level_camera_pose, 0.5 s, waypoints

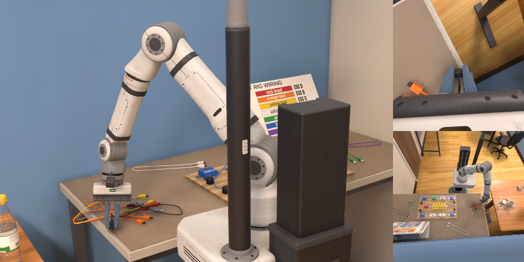R -279 731 1464, -7 98 -19, -98 -10 -16, 14. Base. Camera 1576, -1 29 96, 100 3 0
R430683616493598481402490484014 B500500500

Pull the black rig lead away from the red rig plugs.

R426683615521597486403519486000
